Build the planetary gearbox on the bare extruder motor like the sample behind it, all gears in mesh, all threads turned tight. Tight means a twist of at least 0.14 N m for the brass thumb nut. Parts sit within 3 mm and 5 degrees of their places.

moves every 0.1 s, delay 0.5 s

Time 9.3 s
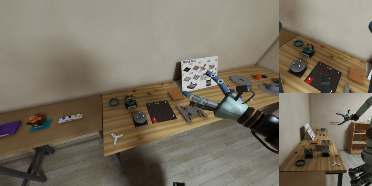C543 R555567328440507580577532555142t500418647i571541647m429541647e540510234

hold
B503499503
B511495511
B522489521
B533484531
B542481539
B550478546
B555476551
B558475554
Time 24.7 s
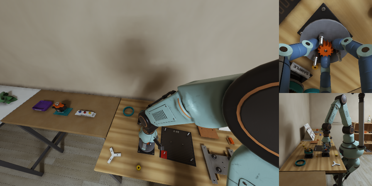C543 R515647309500600500401500486027t500478646i518511646m482510647e545515266

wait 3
R500495500
R500488500
R500480500
R499475497
R494476487500499500500
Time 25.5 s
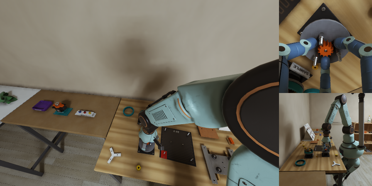C543 R515647309500600500401500486034t500475646i521513646m478512647e545515266

R489482475500498500500
R485496465500498500500
R483510461
R485518463
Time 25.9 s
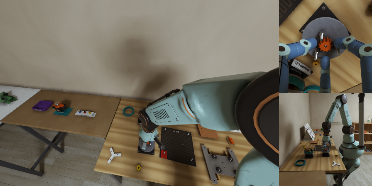C543 R515643309500600500401500486034t500475646i521513646m478512647e547514262

R487521468499503500500
R489520475499506500500
R492518482500507501500
R495515488500508501500
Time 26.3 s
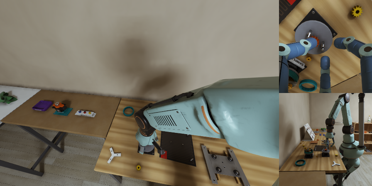C543 R511636299500600501401500484034t500475646i521513646m478512647e550510253

R497511493499508500500
R499508497499506500500
R500505499500505500500
R500502500
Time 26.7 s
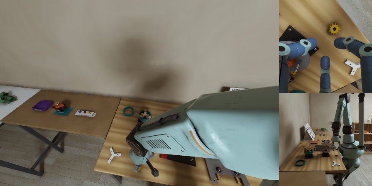C543 R505644285501600500401501488034t500475646i521513646m478512647e546511255

hold
hold
R500504499500506501500t500497500i503501500m498502499
R499509498500512501500
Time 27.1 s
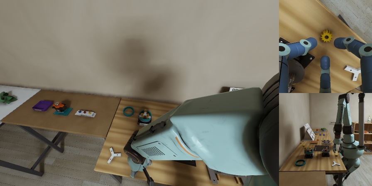C543 R504649281500600500400500499034t500475646i521513646m478512647e542512257

R499512499500513500500m498502500
R499514499500510500500
R500514499500506500500
R500513499
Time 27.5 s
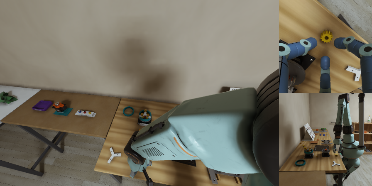C543 R504650281500600500400500502034t500475646i521513646m478512647e542513258

R500511500
R500508500
R500506500
R500504500
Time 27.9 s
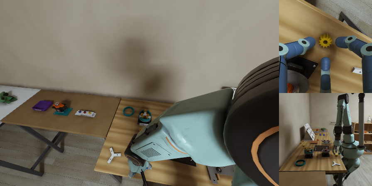C543 R503654280500600500402500518039t500472646i524514646m476514646e538515261

hold
hold
hold
Rt500504500i496498500m504497500
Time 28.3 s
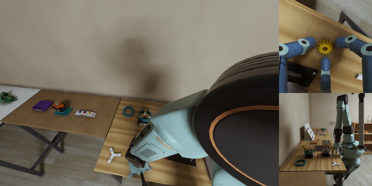C543 R503659280500600500402500520039t500472646i524514646m476514647e534517264

hold
Rt500504500m504497500
Rt500504500i496498500m505498500
Rt500504500i496498500m505498500
Rt500504500i496498500m505498500
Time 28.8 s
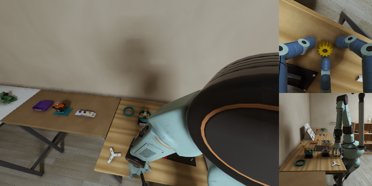C543 R503660280500600500402500520039t500472646i524514646m476514647e534518265

Rt500504500i496498500m505497500
Rt500502500i496497500m501499500
Rt500504498i495497497m506496496
Rt500508496i489493494m512493493
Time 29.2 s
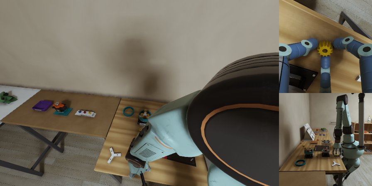C543 R503660280500600500402500520028t500478646i519511646m481511647e534518265

Rt500513494i484491491m518490490
Rm516491491
hold
hold
R500495500
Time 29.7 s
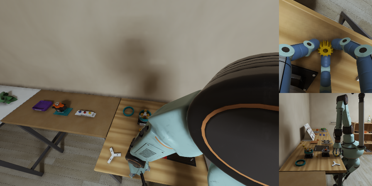C543 R503660280500600500402500520022t500480647i517510647m484510647e534518265

R500489500
R501482502500501500500
R502476504500502500500
R503469509500504500500
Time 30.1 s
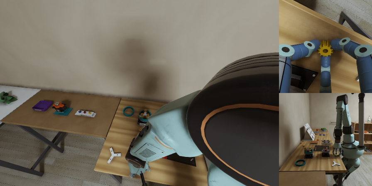C543 R503660280500600500402500520020t500482646i516509646m485509646e534518265

R505464515500507500500
R509465523500510500500
R512469531500512500500
R514476536500514499500
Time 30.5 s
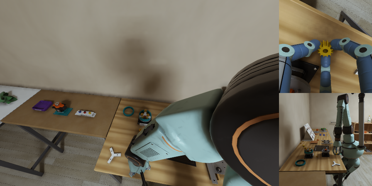C543 R504654281500600500402500521020t500482646i516509646m485509646e537515262

R515482539500514499500
R514490538500513500500
R513496535500511500500
R511502528500509499500
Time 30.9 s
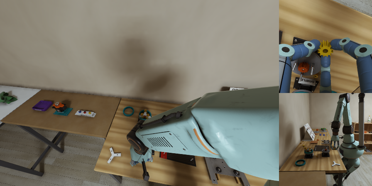C543 R506640289499600500406499533020t500482646i516509646m485509646e548510254

R508506522501508499500i484493492m515491492
R506508515501506500500
R504508509501504500500
R502506504
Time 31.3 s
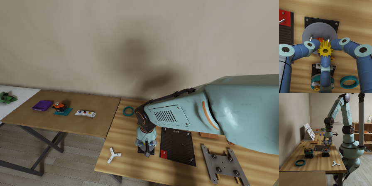C543 R512633305499600500414499551020t500482646i516509646m485509646e550510254

R500504501
hold
hold
R500500500500501500500
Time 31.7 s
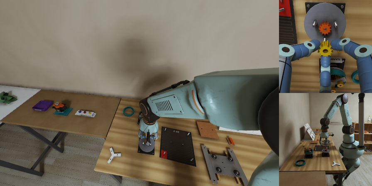C543 R516636314499600500420500560020t500482646i516509646m485509646e549512260

hold
hold
R500502500
R500504500
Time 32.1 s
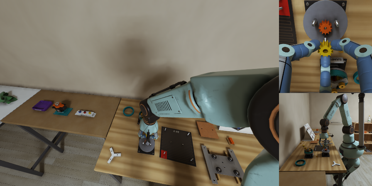C543 R516637314500600500420500560020t500482646i515509646m485509646e548513262

R500505500
R500505500
R500507500
R500509500
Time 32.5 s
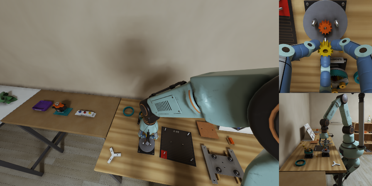C543 R516637314500600500421500561020t500482646i515509646m485509646e548513262

R500509500
R500508500
R500506500
R500505500
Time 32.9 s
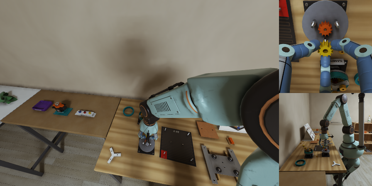C543 R516639314500600500421500561020t500482646i515509646m485509646e547514263

R500506501
R500507500
R500508500
R500507500
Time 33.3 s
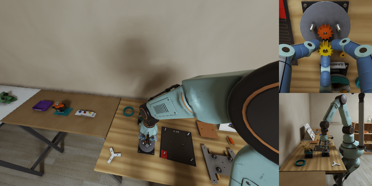C543 R516643314500600500421500561020t500482646i515509646m485509646e546515265

R500505500
R500503500
Ri485492492m516492492
hold
